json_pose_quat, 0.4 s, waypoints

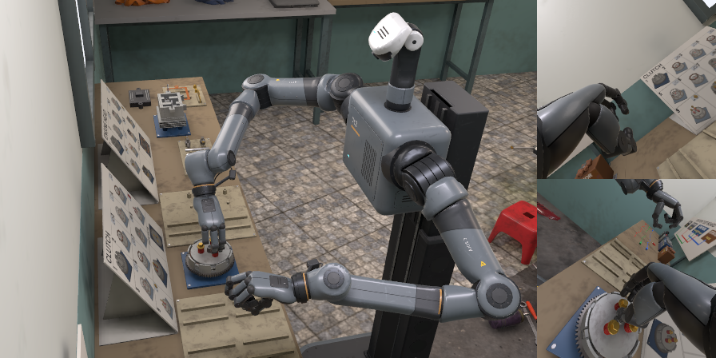R 514 -26 97, 0 5 -100, -2 100 5, 21, tips 17 28 123, 25 65 125, 6 66 124, -13 40 66. L 529 307 198, 64 -12 -75, -74 14 -66, 13, tips 17 -26 108, 26 -67 110, 6 -44 75, -13 -40 67. Base. Camera 731 1221 1154, -23 -80 -55, -97 25 4
{"right": {"position": [0.514, -0.026, 0.097], "rotation": [0.001, 0.010, -1.000, -0.026], "gripper": 0.021, "thumb": [0.017, 0.028, 0.123], "index": [0.025, 0.065, 0.125], "middle": [0.006, 0.066, 0.124], "ring": [-0.013, 0.040, 0.066]}, "left": {"position": [0.529, 0.307, 0.198], "rotation": [0.223, -0.599, 0.720, -0.270], "gripper": 0.013, "thumb": [0.017, -0.026, 0.108], "index": [0.026, -0.067, 0.110], "middle": [0.006, -0.044, 0.075], "ring": [-0.013, -0.040, 0.067]}, "base": [0.000, 0.000, 0.000]}

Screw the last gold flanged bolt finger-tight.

{"right": {"position": [0.516, -0.026, 0.098], "rotation": [0.012, 0.417, -0.908, -0.027], "gripper": 0.016, "thumb": [0.017, 0.034, 0.122], "index": [0.025, 0.062, 0.124], "middle": [0.006, 0.063, 0.124]}, "left": {"position": [0.529, 0.306, 0.198], "index": [0.026, -0.067, 0.109], "ring": [-0.013, -0.040, 0.066]}}
